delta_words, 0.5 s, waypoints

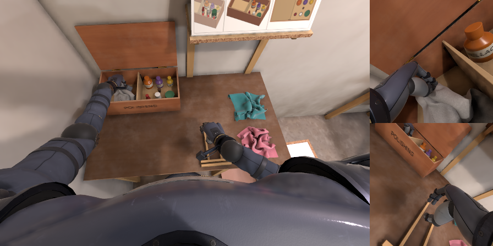R 98 676 236, -5 99 11, -32 -12 94, 30, tips 15 24 125, 24 69 125, 6 69 125, -10 41 66, -21 39 59. L -358 735 565, -2 97 23, 6 24 -97, 0, tips 14 -40 124, 24 -47 125, 6 -49 126, -10 -42 56, -22 -42 51. Base. Head -6 66. Camera 781, 0 91 41, 100 0 0

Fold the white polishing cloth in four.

R near 1 tipaway 0 close 1t500499499i500501500m500500500r500500500l500500500 L right 4 up 76 near 40 tipnear 3 ccw 1t508455471i492521488m496524484r499500500l500500500 B500500500
